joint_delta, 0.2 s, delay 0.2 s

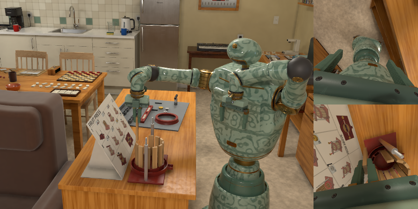R joints 110 46 -87 85 -128 123 139, 565 -285 206, 1 0 -100, -63 78 -1, 9. L joints 147 24 -105 136 147 -79 121, 288 72 226, 0 0 -100, 0 -100 0, 110. Torso joints 251. Base. Camera 1534 828 832, -66 -67 -35, -72 70 2

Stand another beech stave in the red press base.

R472327498299491459486491 L500499501500500500500500 B500500500
